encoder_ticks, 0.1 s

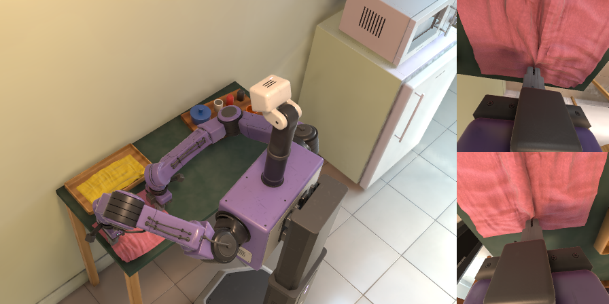R joints 75 3 86 84 -73 -101 35, 424 91 13, 1 0 -100, 98 -20 1, 2. L joints 131 28 10 108 -43 -39 -59, 465 294 13, 0 1 -100, -98 21 0, 2. Torso joints 706. Base. Camera -311 875 1672, 32 -54 -78, -81 -58 7
2902,2084,3027,3003,1213,897,2449,2,3541,2369,2162,3276,1561,1602,1371,2,706,0,0,2048

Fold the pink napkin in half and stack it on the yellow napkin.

2899,2076,3026,2990,1210,901,2446,5,3534,2369,2166,3273,1563,1603,1370,4,705,0,0,2048
